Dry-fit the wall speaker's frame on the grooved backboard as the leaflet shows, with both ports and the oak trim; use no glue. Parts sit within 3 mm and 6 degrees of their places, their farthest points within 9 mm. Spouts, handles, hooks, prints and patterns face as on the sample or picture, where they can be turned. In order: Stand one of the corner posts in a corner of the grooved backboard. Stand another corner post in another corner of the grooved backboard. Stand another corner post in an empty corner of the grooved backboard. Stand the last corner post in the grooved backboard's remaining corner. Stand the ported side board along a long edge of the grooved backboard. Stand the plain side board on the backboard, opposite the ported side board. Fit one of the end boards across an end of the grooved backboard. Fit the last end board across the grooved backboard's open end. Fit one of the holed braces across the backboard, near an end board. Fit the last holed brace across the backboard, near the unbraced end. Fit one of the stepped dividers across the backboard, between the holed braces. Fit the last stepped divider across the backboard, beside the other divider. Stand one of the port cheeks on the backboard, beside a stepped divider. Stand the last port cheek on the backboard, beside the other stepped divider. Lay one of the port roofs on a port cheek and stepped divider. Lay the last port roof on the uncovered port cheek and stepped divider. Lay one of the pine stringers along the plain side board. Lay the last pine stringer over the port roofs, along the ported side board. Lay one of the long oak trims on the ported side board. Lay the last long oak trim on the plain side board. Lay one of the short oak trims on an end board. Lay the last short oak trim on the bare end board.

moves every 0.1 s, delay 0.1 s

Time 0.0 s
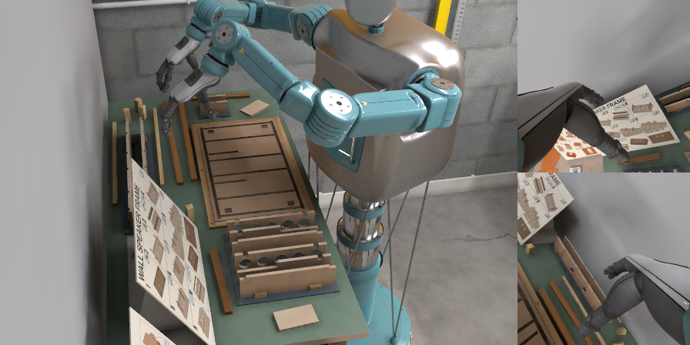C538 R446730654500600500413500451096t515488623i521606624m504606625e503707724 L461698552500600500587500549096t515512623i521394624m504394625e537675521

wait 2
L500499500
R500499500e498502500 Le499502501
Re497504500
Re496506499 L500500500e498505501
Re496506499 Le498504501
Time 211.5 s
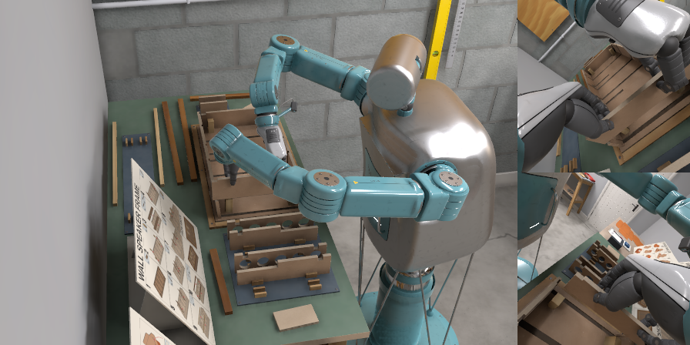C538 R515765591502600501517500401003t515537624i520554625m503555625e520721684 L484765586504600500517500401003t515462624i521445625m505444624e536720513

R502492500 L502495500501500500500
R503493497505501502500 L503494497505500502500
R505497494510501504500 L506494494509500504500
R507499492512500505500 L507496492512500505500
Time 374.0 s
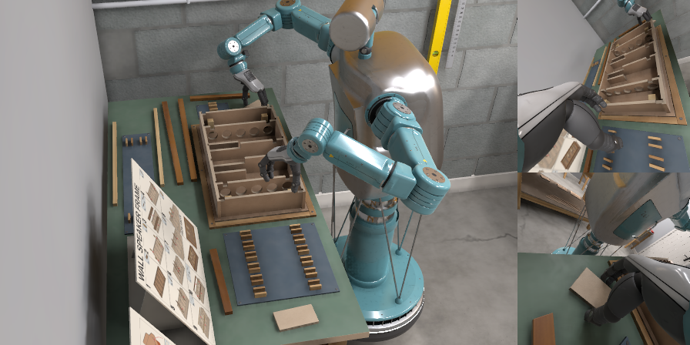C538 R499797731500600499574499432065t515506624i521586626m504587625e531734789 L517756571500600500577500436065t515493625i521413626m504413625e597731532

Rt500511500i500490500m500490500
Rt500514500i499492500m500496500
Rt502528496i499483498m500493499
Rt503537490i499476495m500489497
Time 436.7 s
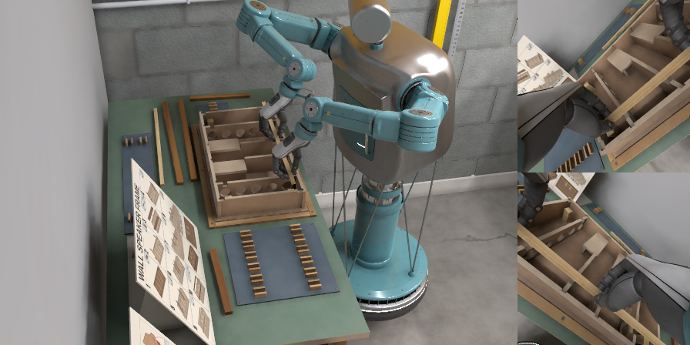C538 R515774652514599500402514483006t514536624i520556625m504557625e498708719 L524774605517598503597482517005t516463624i522443626m503442625e597710563

hold
R500506500i498478489m501488494 L500507500501500500500
R500512500501500500500 L500513500
R501513500t504534484i498479490 L500514500
R501510499 L500510501e498502500
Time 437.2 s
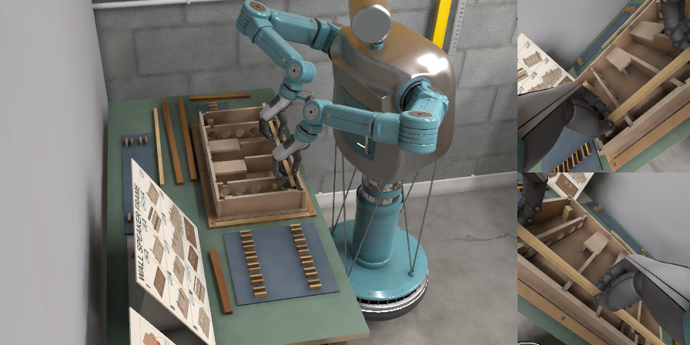C538 R515777652514599501402514483006t515536624i523556625m504556625e497710718 L524778605518598503597482517005t516463624i522443626m503443625e596712562

R501507500 L500507501e498499501
R499504500i499477488 L500504500
R498502500 L498502500
R497501499 L497501500
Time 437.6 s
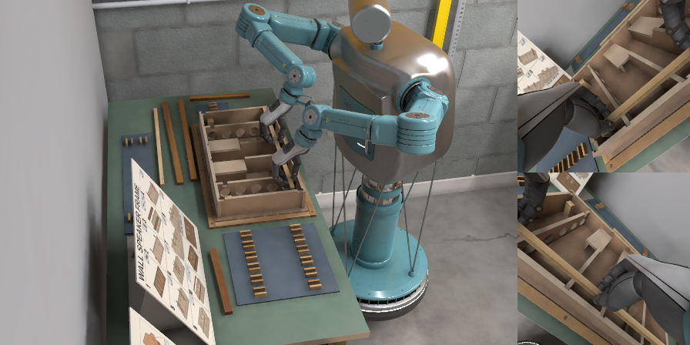C538 R515780652514599501402514483006t514536624i521556625m504557625e497711718 L524780605517598503597482517005t516463624i522443626m503443625e596712563

R498502499499500502500i497479490 L498501500500500502500
R499502499499500504500e503496495 L499501500499500504500
R501502500499500506500 L500502500499500506500
R501502500498500507500 L501503500499500507500
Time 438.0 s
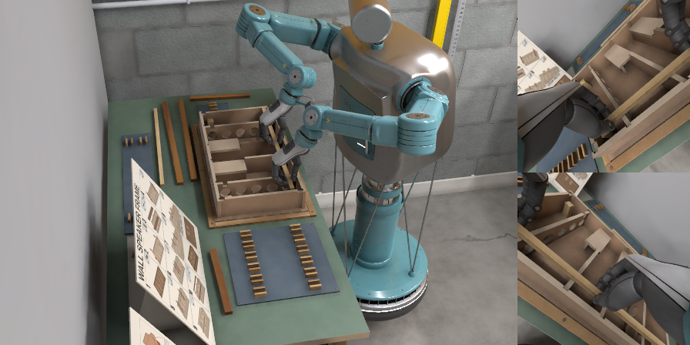C538 R515780652511599500402511484006t514535625i523556625m504556625e498710716 L524780605514599502597486517005t516464624i522444625m503443624e597713562

R501502500498500507500 L501503500499500507500
R502502500499500507500 L501502500499500507500
L501501500
R500501499500499502500
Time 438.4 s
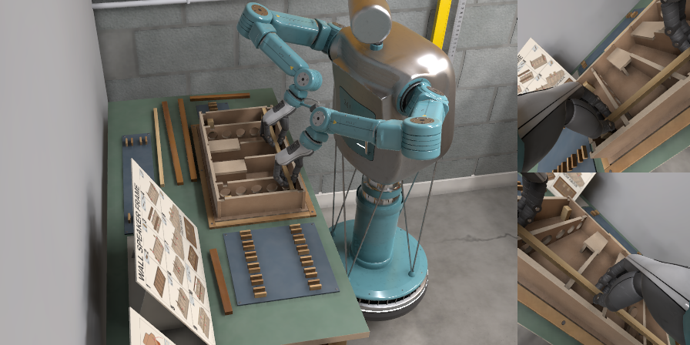C538 R515781652501600498401501484006t514535624i523556625m504556625e499709713 L524781605504600501598496517005t516464624i522444625m503443624e600715560

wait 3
R500500500
Rt503526489i497484493m500491495 L500500500t501473488i498518492m501508497
Rt501509497i499494498m500497498 L500499500t500490497i499506498m500503499
R499499500t500499500i501500500m500501500 L499499500t500501500i500499500m500499500
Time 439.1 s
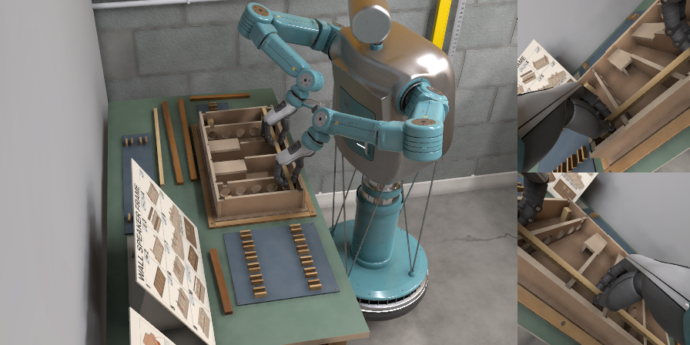C538 R515781652501600498401500483007t514535624i521556625m504557625e499709713 L524781605504600501598496517006t516464625i521443626m504442625e600715560

Rt500499500i501501500 L499499500t500501500i501499500
Rt500499500i501502500m500502500 Lt500501500i501499500m500498500
Rt500499500i500502500m500502500 Lt500501500i500498500m500498500
Rt500497500i501504500m500504500 Lt500503499i500496499m500496499
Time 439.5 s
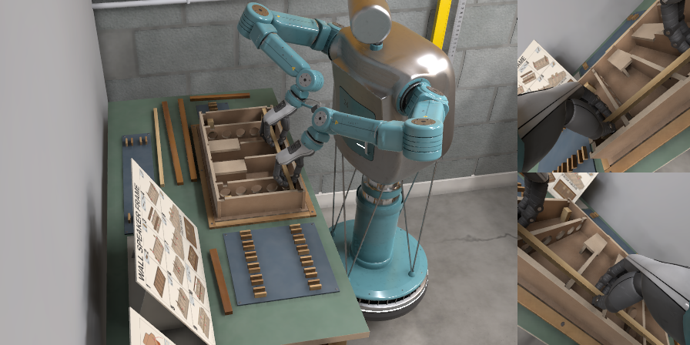C538 R515780652501600498401500483012t514532625i523559625m504559625e499708713 L524781605504600501598496517011t516467625i522441626m503440625e600715561

Rt500497499m500503500 Lt500503499m500498499
Ri500502500 Li500498500m499500500
Rt501500500i499501500 Lm500500501
Rt501501500 Lm501500501
Ri499501500 Lt500499500
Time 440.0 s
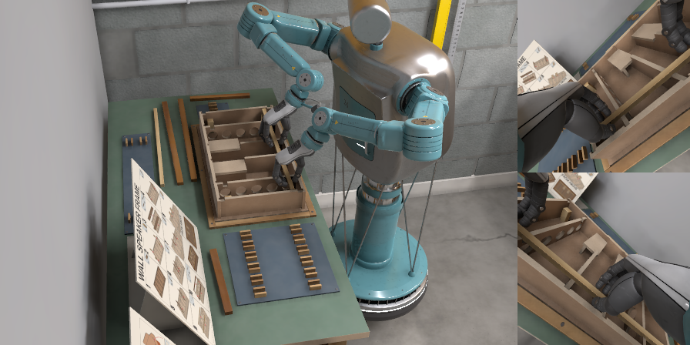C538 R515780652500600498401500483017t515530624i522562625m504562625e499708713 L524781605504600501598496517017t515470624i522438625m503438625e600715561

R500498500t500501500 L500497500
R500494500i499500500 L500491500i499500500
R500493500 L500488500500500501500
L501492500499500503500
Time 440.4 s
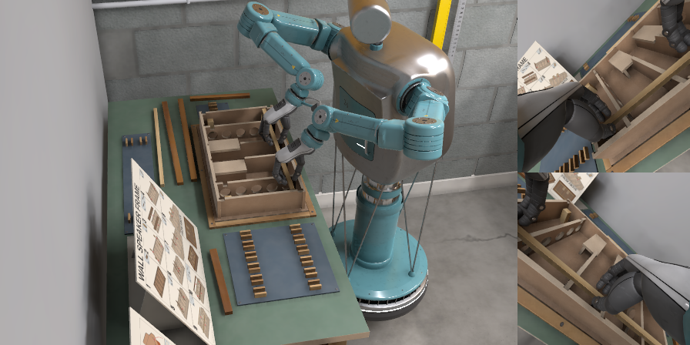C538 R515779652501600498401500483016t515531624i521562625m504562625e499708714 L524778605503600501598496517016t515469624i521438625m504438625e600714561

R501498499 L502497500499500504500t500497500i500505500m500505500
R502497499502500500500
R502497500t500505500i500495500m500496500 L500501500t500497501i500506500m500505500
R501498500501500501500 L500505500t500497501i500506500m500505500
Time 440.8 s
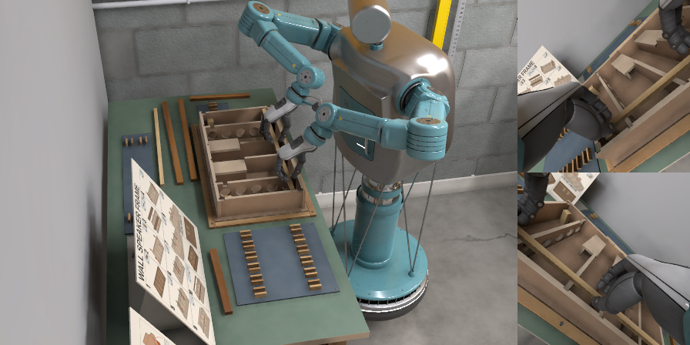C538 R516778652500600500401500483014t515532624i521561626m504561625e500707713 L524777605500600500598500517008t516466624i521443626m504443625e602714560

R500501500t500505500i500494500m500495500 L500507500t499496500i500506500m500505500
R500505500t500504500i500494500m500495500 L500506500t499494500i500506500m500505500e498499501
R500507500t500504500i500494500m500495500 L500504500t500494500
R500507500t500504500i500495500m500495500 L500503500t500495500m500502500
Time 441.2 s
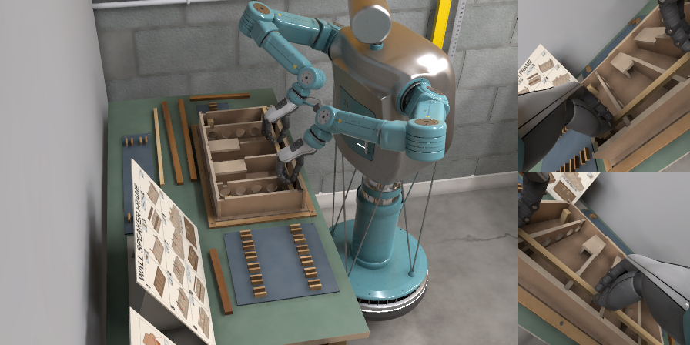C538 R516778652499600500401499483003t515537624i521555626m504556625e500707713 L524779605500600500598500517000t515461625i521448626m504448625e601715560

R500506500t500501500i500498499m500499500 L500504500t501492497i500506498m500503499
R501505500t501513495i499490495m501496497 L500504500t502482492i499512494m500506497
R501505500t503525488i498483491m501492495 L501505500t504468483i497524488m501511494
Rt505532482i498479487m501489493 Lt505465481i496525487m501510494
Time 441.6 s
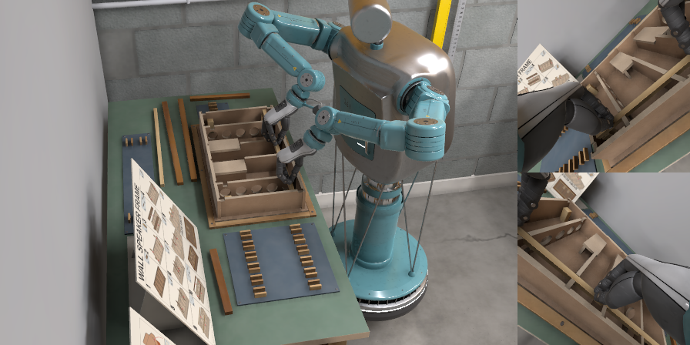C538 R516780652499600499401499483000t515541624i521550625m504554625e500708712 L524780605500600500598500518000t515459624i522450625m504452624e601715560

Ri497479488m500489494
Lm500508496
hold
Rt505531483
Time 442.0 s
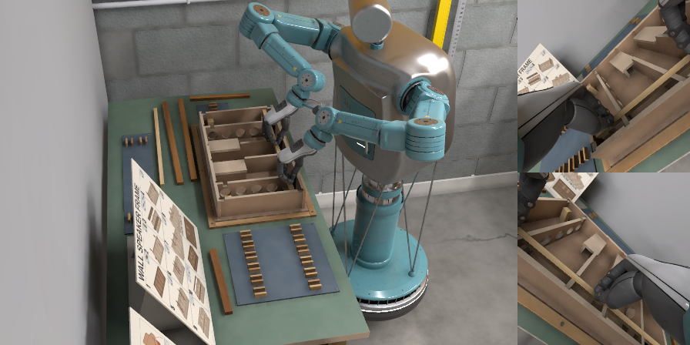C538 R515780652499600499401499483000t515541623i521550625m503554625e500708712 L524780605500600500598500518000t515458624i522451625m504456623e601715560

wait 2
R501502500t504528485i498482490m501490495 L500501500t504470484i497521489m501503497
R501500500t502514494i499493496m501497498 L500499500t502486493i498509495m501496500
R501498500t501497500i500507500m500505500 L500498499t501504499i499494499m500487502
R501497500t501490501i500511500m500507500 L500497499t501511501i500488501m500487502
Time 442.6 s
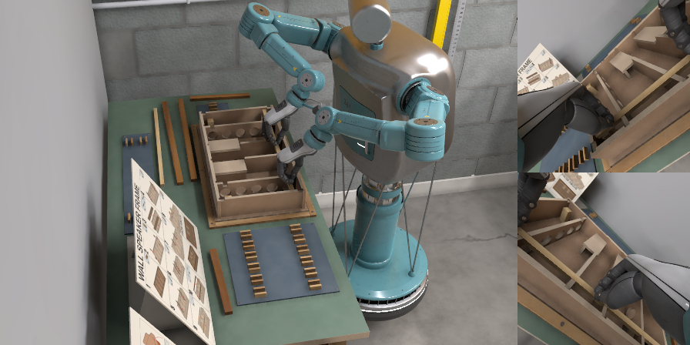C538 R516780652500600500401499483000t515542623i521552625m503555625e500708712 L524780605500600501598500518000t515457623i521449626m504452623e601715560

R500495500t500488502i500510501m501507501 L500495500i501489501m500489502
R500494500t500492501i500506501m501504501 L500494500i500494500m500493501
L500496500
hold
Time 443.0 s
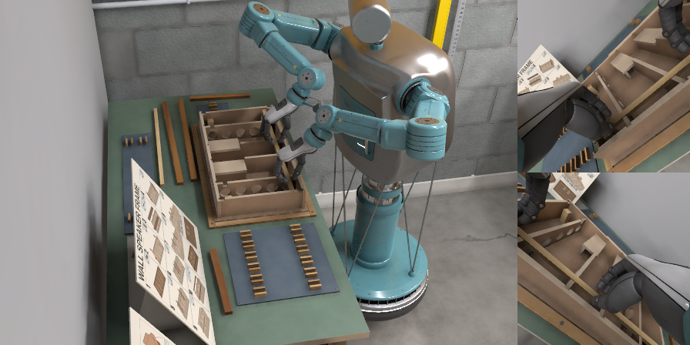C538 R516778652500600500402500483015t515531624i521562625m504562625e500707713 L524778605500600500598500517014t515468624i521439625m504439625e602714560

hold
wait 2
R500495500 L500495500
R500489500t500497500i500503500m500503500 L500489500t500503500i500497500m500497500
R500486500 L500486500t500504500i500496500m500496500
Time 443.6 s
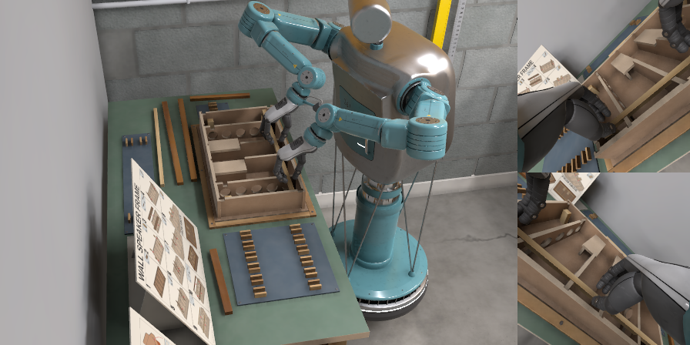C538 R516777652500600500401500483016t515531624i521562625m504562625e500706713 L524776605500600500598500517015t515468625i521439625m504438625e602713560

R500488500i500503500 L500488500
R500493500m500501500 L500493500
hold
hold
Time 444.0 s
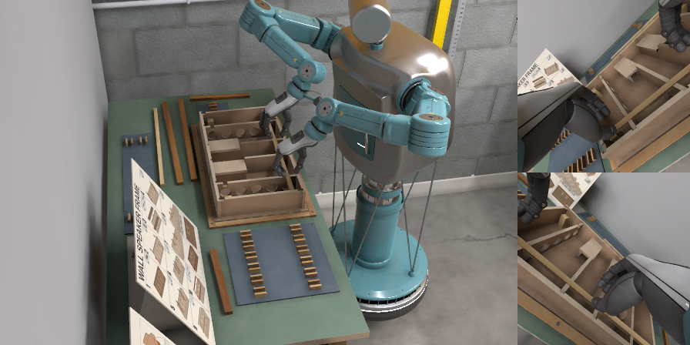C538 R516773652500600500401500483021t515529624i521565625m504565625e501704714 L524772605500600500598500517022t515472625i521435625m504434625e603712561

R500500500
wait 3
B503500496
B511503483
B522506465
B532508449
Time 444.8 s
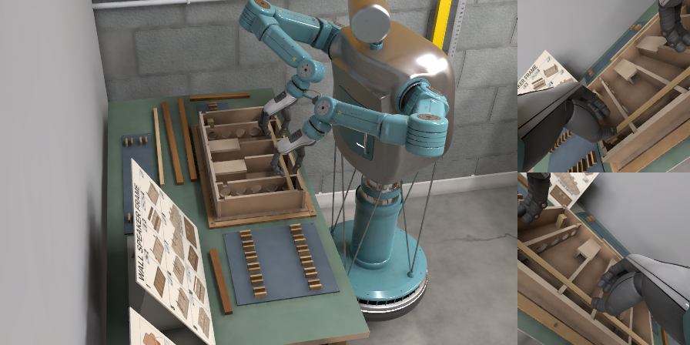C538 R513772654499600500401499486022t515529624i521565625m504565625e498704717 L519772606500600500599500514022t515472625i521435625m504434625e592712558

B539509440
B540509437
B537508441
B530507452
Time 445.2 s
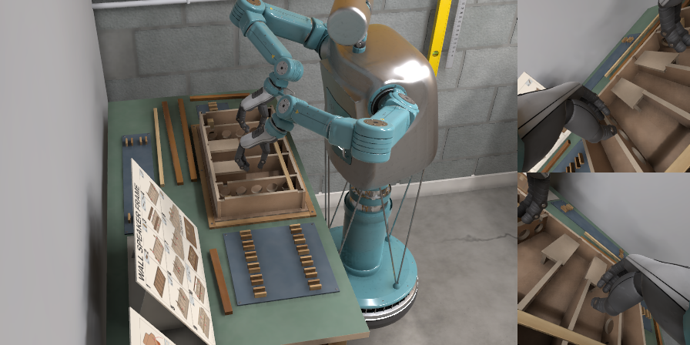C538 R493773662500600500400500504022t515529624i521565625m504565625e491704727 L491773614500600500600500496022t515472625i521435625m504434625e554712554

B520505467
B509503485
hold
hold
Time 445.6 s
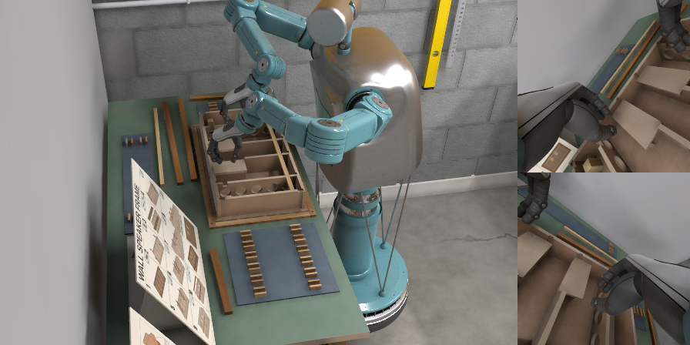C538 R484773667500600500401500513022t515529624i521565625m504565625e488704731 L478773620500600500599500488022t515472625i521435625m504434625e541712554

hold
hold
hold
hold
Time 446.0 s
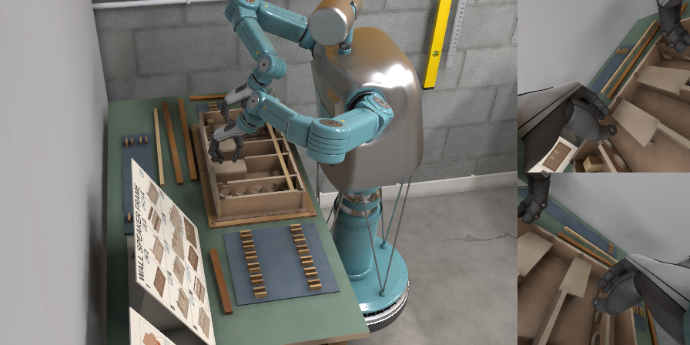C538 R485772667500600500401500512022t515529624i521565625m504565625e489704731 L479772619500600500599500488022t515472625i521435625m504434625e542712554

R492500506500499500500 L492500504500499499500
R482501512500498499500 L482501508500498499500
R469501521500497498500 L470502514500496498500
R461502527500496498500 L461502518500494497500
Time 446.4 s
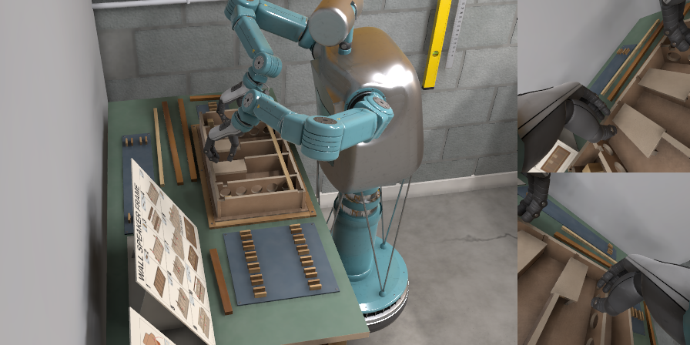C538 R478773672501600500400501510022t515529624i521565625m504565625e488706739 L473773622502600500600498491022t515472625i521435625m504434625e535711559

R455502531500495498500 L454502521500493497500
R453502533500495497500e505509543 L451502522500493497500e465498540
R453501533500495497500 L451502522500493497500
R453500532500495498500 L451502522500493497500
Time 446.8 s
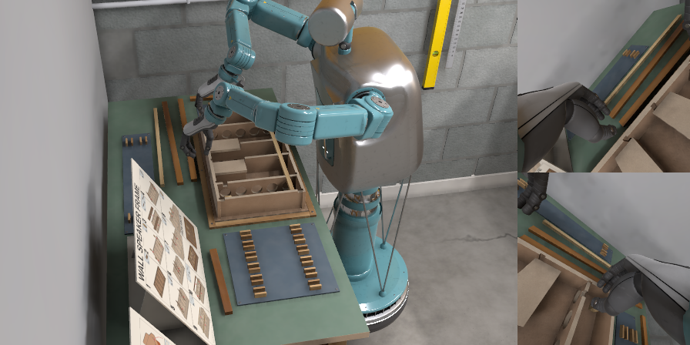C538 R460773685505600500400505503022t515529624i521565625m504565625e490710756 L453773631507600501600493501022t515472625i521435625m504434625e520711575

R453502532500495498500 L451502522500493497500
R453502533500495498500 L451503521500493497500
R454501532500495498500e505508516 L453507520500493498500
R455501531500494498500 L456514519500493498500
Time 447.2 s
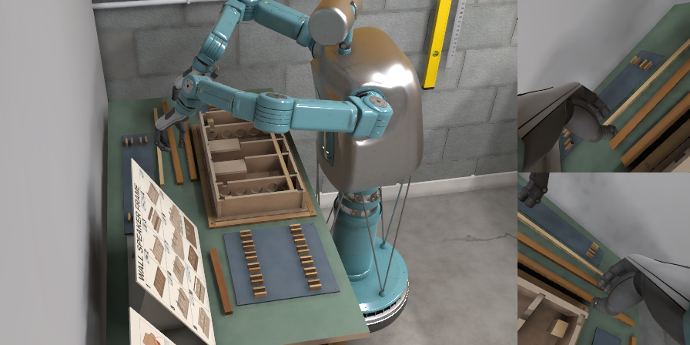C538 R440774698509600501400509496022t515529624i521565625m504565625e492715765 L433775640512599502599487511022t515472625i521435625m504434625e509717595

R454502531500494498500 L465526515500495499500
R453503532500495498500 L475536511500497499500
R453505532500495498500 L486535505499498500500
R456509530501495499500 L495526501e498521509
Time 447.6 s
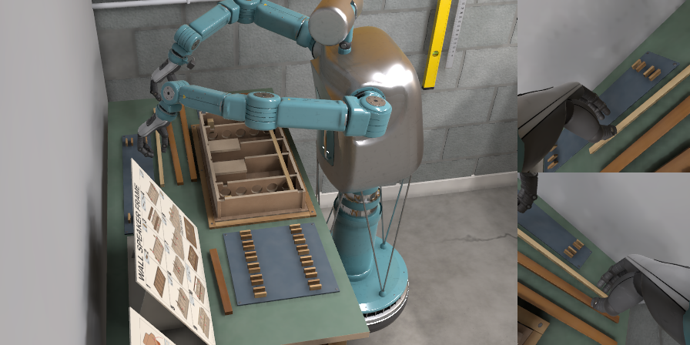C538 R421775711513599501402513488022t515529624i521565625m504565625e491720766 L423787645515599503597485516022t515472625i521435625m504434625e504729613

R464522525501496499500 L499514499e499513499
R473535517500497500500 L499506499e500506498
R484536510500498500500
R494528505 L500500500
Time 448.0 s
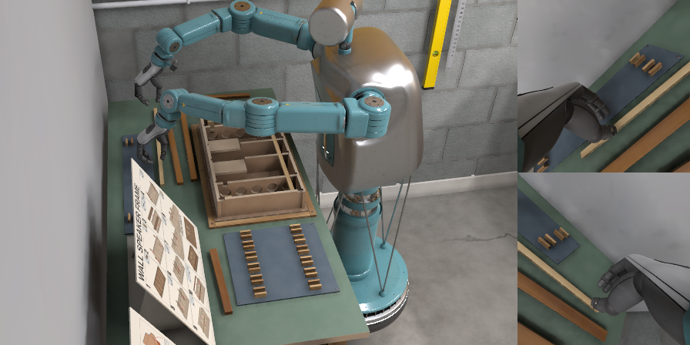C538 R410785719514599502402514484022t515529624i521566625m504565625e488726762 L422791645514599502598486517022t515472625i521435625m504434625e504733613

R499515501
hold
hold
hold
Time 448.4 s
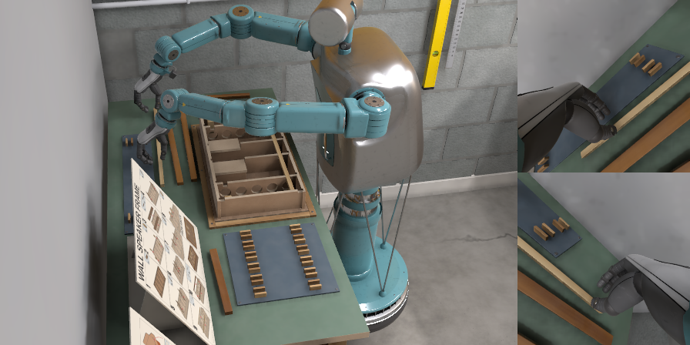C538 R409791720514599502402514483022t515529624i521565625m504565625e487730761 L422791645514599502598486517022t515472625i521435625m504434625e504733613

R500500500
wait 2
R505505500e501497503 L505505500
R508510500 L509509501
R507514501 L507513501
R503515501t500502500i500497500m500497500 L503515501t500496500i500502500m500502500
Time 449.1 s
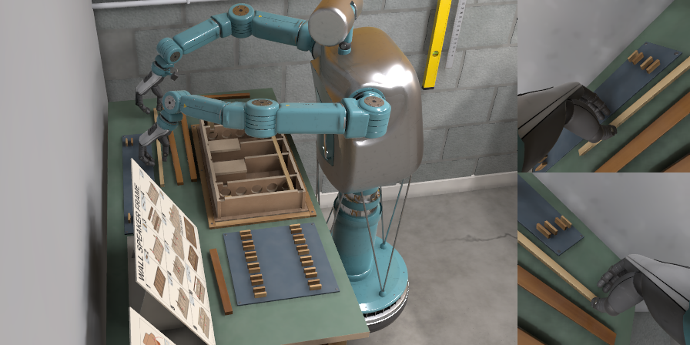C538 R411793720514599502402514483022t515529624i521565625m504565625e488730763 L425793645514599502598486517022t515472625i521435625m504434625e504733610

R501511500500500501500t500504500i500495500m500495500 L501511500500500501500t500494500i500504500m500504500
R501504500499500503500t500504500i500495500m500495500 L500504500500500503500t500494499m500504500
R502503500499500506500t500504500i500495500m500494500 L501503500499500506500t500494500i500504500m500503501
R501503501499500508500t500503500i500495500m500494500 L501503500498500509500i500504500m500504501
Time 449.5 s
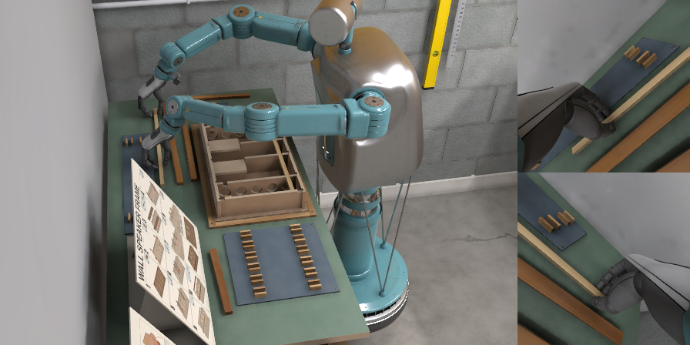C538 R412796720510599501402511483013t515532624i521561625m504560626e489731765 L425797645511599502598489517012t515466624i521438625m504439625e504734608

R501503501499500508500t500503500i500495500m500494500 L502503500499500508500t500496500i500504500m500504500
R502503501499500506500t500499500i500494500m500500499 L502503500500500505500t500501500i500504500m500499500
Rt500506498i500496498m500497498 L501503500500500502500t500492498i500504499m500503499
Rt502520493i499489495m500493497 Lt502478492i500512495m501507497
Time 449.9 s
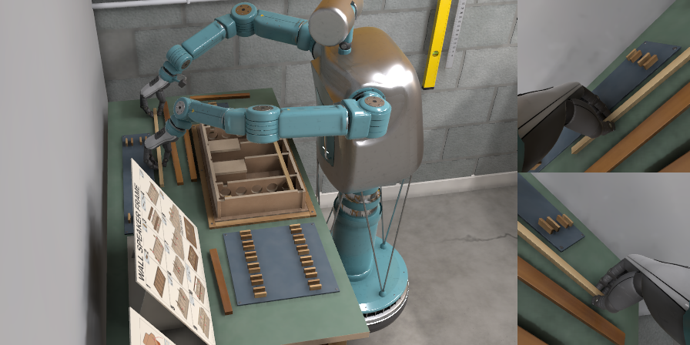C538 R412797720500600500401500483010t515532625i521556626m504557626e491731769 L425797645501600501599499517009t515465625i521441626m504440625e505733604

Rt504532486i498481490m500489495 Lt504467484i499519491m501512495
Rt504535483i498479489m501488494 Lt505465482i499521490m501512494
Rm501488494 Lt504465482m500513494
Ri494480490 L499502500i501522490
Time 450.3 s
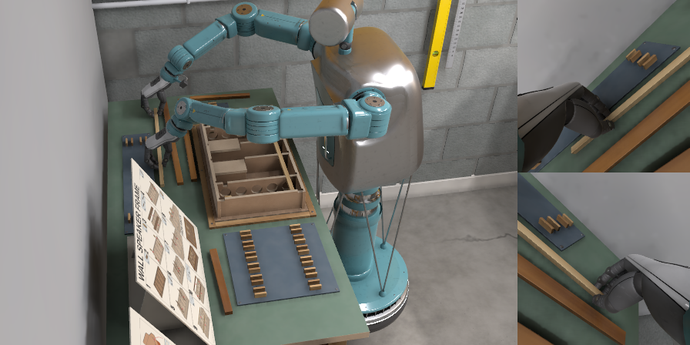C538 R412797720500600500401500483006t516534624i524555625m504555625e491731769 L425797646501600501599499517006t515463624i516442625m504442625e505733604

Rt504534484
R499497500 L500497499
R499489499500500500500 L500489500
R504476496499500501500 L504475497500500501500e502482492
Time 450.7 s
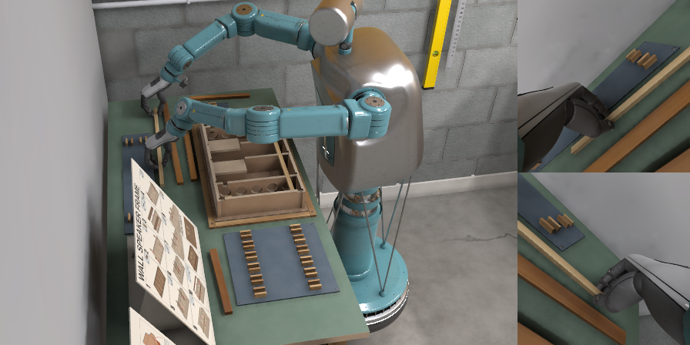C538 R412797720500600500401500483006t515535624i522555625m504556625e491731769 L425797645501600501599499517005t515462624i520442625m503442625e505733603

R512464492499500502500 L512463492500500502500e506472481
R523461485499500503500 L524462486500500503500
R534470478500500503500e509480510 L534471479499500503500
R542480473500500504500 L542480473499500504500
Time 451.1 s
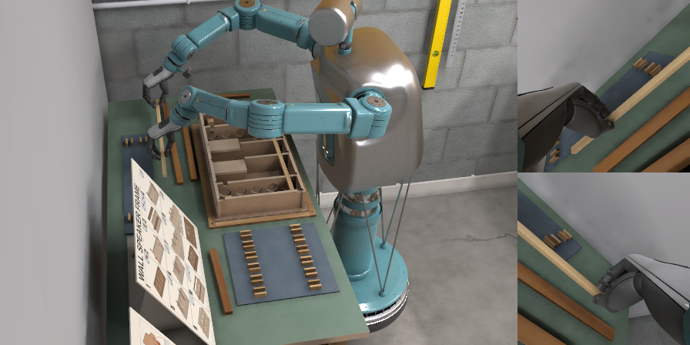C538 R418783716497600499401497483006t515535624i522555625m504556625e494724773 L432783641497600500599503517005t515462624i520442625m503442625e509720591

R545486470499500505500 L546486471499500504500
R546490470499500505500 L547490470500500504500
R546491470499500504500 L546491470499500505500
R546490470499500504500 L546491470499499505500e533491461
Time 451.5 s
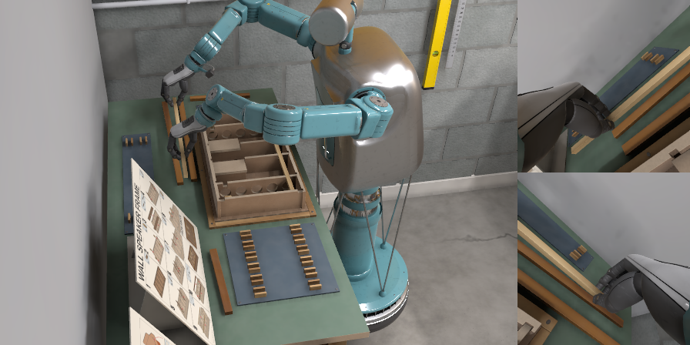C538 R436777704490599498402489483006t515535624i522555625m504556625e496721775 L450777629490600499598510516005t516462624i520442625m503442625e521715572

R546490470499500504500e495489488 L547491471499499504500e535493462
R545491471499500505500e493487482 L546491471499500504500e539497466
R544492471499500505500 L545492471499500504500
R536498477 L536499477499500503500
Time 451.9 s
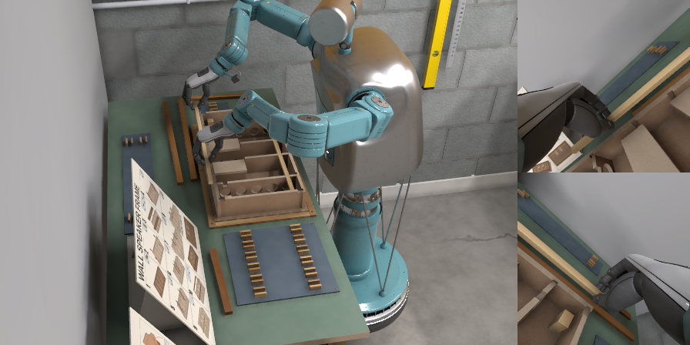C538 R455773691482598496403482483006t515535624i522555625m503556625e493716768 L469773617483598498597517517005t516462624i520442625m503442625e537714557

R521509486500500501500 L521509486
R508513495 L508513495500500500500
R502509499 L502509499
hold
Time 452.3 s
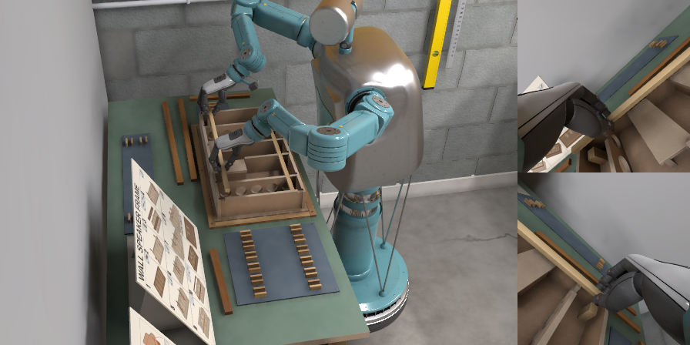C538 R463776686480598496404480483006t515535624i522555625m503556625e491718764 L477776612480598498597520517005t515462624i520442625m503442625e542717552

hold
hold
Lt503467483
hold
